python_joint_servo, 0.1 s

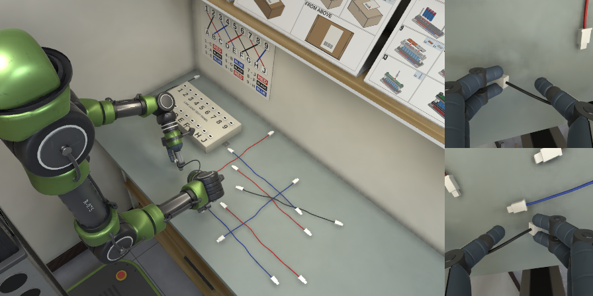R joints -4 -2 77 50 -66 91, 450 -98 45, 3 14 -99, -25 -96 -14, 33, tips 0 -26 145, 12 24 147, -12 25 147. L joints -5 15 55 48 -84 68, 498 86 43, -4 -14 -99, -25 -96 15, 38, tips 0 28 146, 12 -27 146, -12 -27 147. Torso joints 817. Base. Camera 10 -735 1218, 43 49 -76, 76 -65 0
right.servo_j([-0.073, -0.039, 1.344, 0.881, -1.151, 1.587])
right.gripper.move(0.033)
right.move_thumb(0.000, -0.026, 0.145)
right.move_index(0.012, 0.024, 0.147)
right.move_middle(-0.012, 0.025, 0.147)
left.servo_j([-0.079, 0.265, 0.955, 0.835, -1.462, 1.195])
left.gripper.move(0.038)
left.move_thumb(0.000, 0.028, 0.146)
left.move_index(0.012, -0.027, 0.146)
left.move_middle(-0.012, -0.027, 0.147)
torso.move(0.817)
base.move(0.000, 0.000, 0.000)

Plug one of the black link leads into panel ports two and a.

right.servo_j([-0.069, -0.034, 1.322, 0.885, -1.143, 1.572])
right.move_thumb(0.000, -0.025, 0.145)
right.move_index(0.012, 0.024, 0.146)
left.servo_j([-0.075, 0.277, 0.920, 0.836, -1.452, 1.175])
left.move_thumb(0.000, 0.028, 0.145)
left.move_index(0.012, -0.025, 0.146)
left.move_middle(-0.012, -0.028, 0.147)
